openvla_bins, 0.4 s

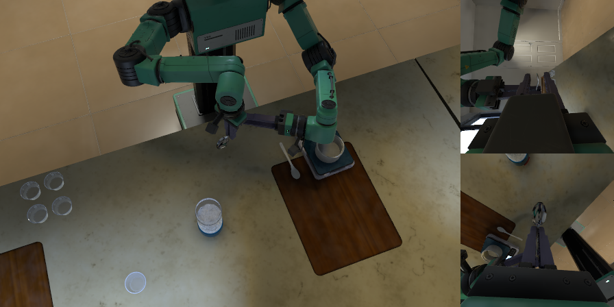R 2 -57 1271, 1 43 90, -75 -60 29, 4. L 47 -103 1289, -98 -15 16, 10 33 94, 28. Camera 1363, 0 -42 -91

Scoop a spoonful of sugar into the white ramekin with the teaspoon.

128 128 128 128 128 128 90 128 128 128 128 128 128 1
